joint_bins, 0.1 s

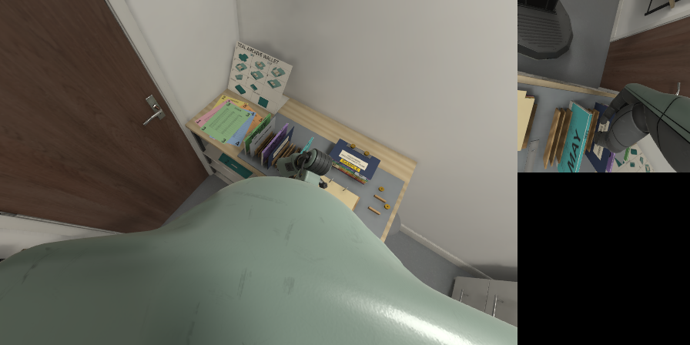R joints 21 -2 125 -151 106 44, 498 -73 1012, 68 -20 -71, -25 84 -48, 8, tips 20 37 149, 21 76 151, 8 52 89, -14 49 80. Torso joints 779. Base. Camera 90 11 1737, 42 8 -90, 18 -98 0

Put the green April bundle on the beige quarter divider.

118 134 123 126 123 151 18 128 128 128 128 128 128 128 128 128 128 128 128 128 128 128 128
